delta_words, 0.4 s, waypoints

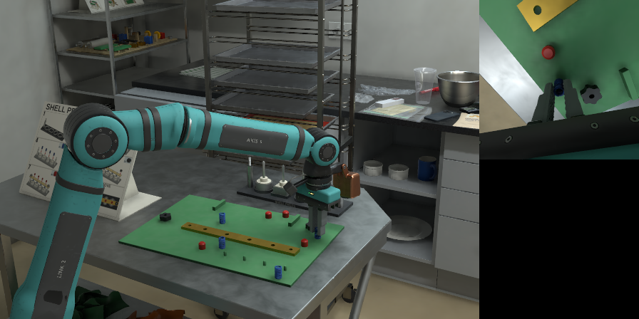R 177 762 1532, 0 100 0, -66 0 75, 15. Camera 799, -1 35 94, 100 3 0

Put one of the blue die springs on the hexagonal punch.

R right 3 up 77 away 16 tipaway 0 close 15
